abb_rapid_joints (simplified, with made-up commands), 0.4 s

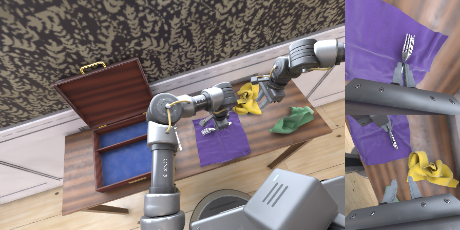R joints 122 40 -124 113 -57 21 79, 495 -249 137, 0 21 -98, 100 -9 -2, 30. L joints 101 -10 -111 83 -68 13 95, 492 -52 33, 1 0 -100, 100 4 1, 6. Torso joints 608. Base. Camera 128 145 883, 51 -1 -86, -26 -95 -15
T_ROB_R: MoveAbsJ [122.1,39.9,-123.9,113.3,-57.2,21.1,78.6], v10, fine, tool0;
T_ROB_R: g_MoveTo 29.6;
T_ROB_L: MoveAbsJ [101.0,-9.8,-111.2,82.8,-68.4,13.1,95.5], v10, fine, tool0;
T_ROB_L: g_MoveTo 5.8;
Set_torso [608.4];
Set_base [0.0,0.0,0.0];

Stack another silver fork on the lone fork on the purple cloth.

T_ROB_L: MoveAbsJ [99.5,-10.2,-112.1,81.9,-67.7,11.9,95.0], v40, fine, tool0;
T_ROB_L: g_MoveTo 7.1;
